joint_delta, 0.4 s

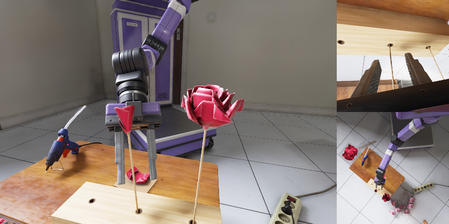R joints -100 -35 123 63 41 -47 -20, 816 -462 372, 61 -18 -77, 29 96 0, 47. Torso joints 123. Camera 1060 -539 571, -83 48 -28, 50 87 2

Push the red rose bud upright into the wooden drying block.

R612553483688453371518537
